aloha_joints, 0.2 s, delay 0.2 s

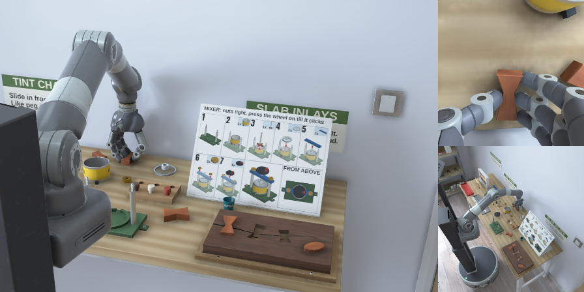R joints -22 63 2 61 -17 61 -91, 731 287 31, 5 4 -100, -14 99 4, 15, tips 0 -24 175, 30 21 178, 0 15 178, -30 20 178. Torso joints 815. Base. Camera -690 -768 833, 82 40 -40, 45 -89 3
[-0.381, 1.096, 0.031, 1.066, -0.297, 1.067, -1.595, 0.10, 0.000, -0.024, 0.175, 0.030, 0.021, 0.178, 0.000, 0.015, 0.178, -0.030, 0.020, 0.178, 0.815, 0.000, 0.000, 0.000]

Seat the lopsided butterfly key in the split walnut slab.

[-0.363, 0.932, 0.039, 1.236, -0.297, 1.058, -1.600, 0.00, 0.000, -0.009, 0.170, 0.030, 0.013, 0.175, 0.000, 0.008, 0.175, -0.030, 0.011, 0.175, 0.815, 0.000, 0.000, 0.000]
